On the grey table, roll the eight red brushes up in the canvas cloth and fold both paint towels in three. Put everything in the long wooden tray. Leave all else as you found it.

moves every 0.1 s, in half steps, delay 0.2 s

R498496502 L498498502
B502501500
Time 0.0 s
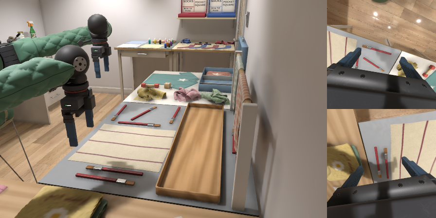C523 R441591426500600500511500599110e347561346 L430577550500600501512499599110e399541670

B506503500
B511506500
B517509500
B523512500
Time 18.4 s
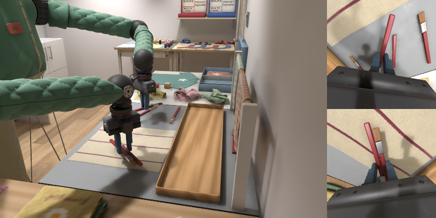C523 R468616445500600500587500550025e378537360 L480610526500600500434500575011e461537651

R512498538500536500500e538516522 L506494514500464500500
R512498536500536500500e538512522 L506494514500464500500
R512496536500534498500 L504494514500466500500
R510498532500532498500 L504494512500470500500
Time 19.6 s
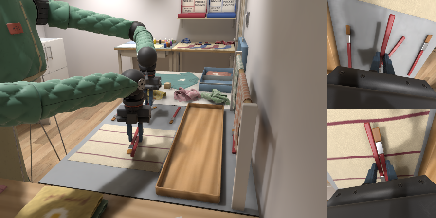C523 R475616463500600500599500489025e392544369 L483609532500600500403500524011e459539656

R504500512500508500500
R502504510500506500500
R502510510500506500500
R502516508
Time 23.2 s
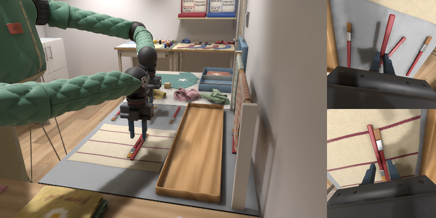C523 R477614467500600500598500479034e395545371 L483609533500600500402500522011e458539656

hold
R502490490498500498500
R506482478498500496500
R512472458498500494500
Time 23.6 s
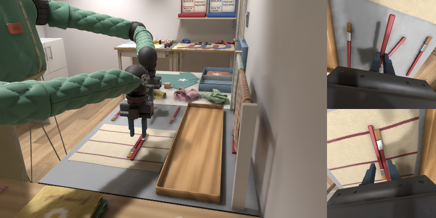C523 R477613466500600499598500479034e395545371 L483609533499600500402500522011e458539656

R518468446500500494500
R524464434498500492500
R530464432498500492500 L498498500
R534470440498500490500 L496498494
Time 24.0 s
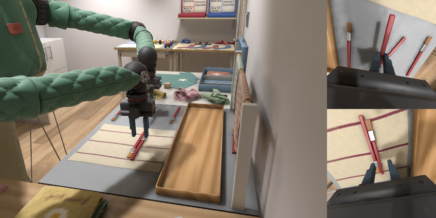C523 R481607455505600499598495479034e390541367 L483609533500600500402500522011e458539656

R540478448498500490500e498482494 L494498482
R548488458496500490500e510490502 L492498464
R558494464496500488497 L488498446
R568502468496500488500 L486500430
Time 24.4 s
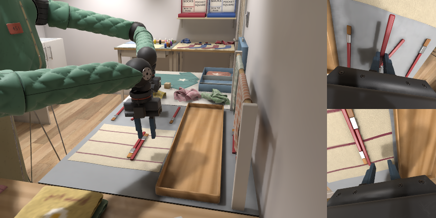C523 R490603444511599497597488479034e387536364 L482609529499600500402500522011e460540653

R576502466498500486500 L484500420
R584502466496500484496 L480500408
R588504466496500484495 L478500402
R588504470496500484500 L480502402
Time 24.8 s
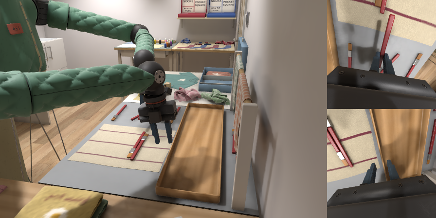C523 R505605436520598495596479479029e391538366 L479609512499600500402499522011e465542637

R584502472496500486500 L480502402
R574502478496500486500 L480502404
R562502480498500488500 L480500408
R544500488498500490500 L482502418
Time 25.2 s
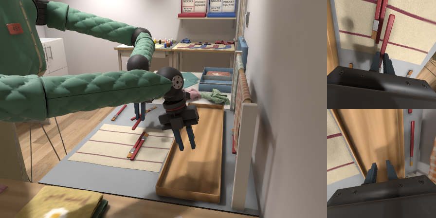C523 R523606430529595493593470480026e397540371 L476611491499600500402499522011e468545617

R528498492498500494497 L484502428
R514496498 L486504442
L488504458
L492508472
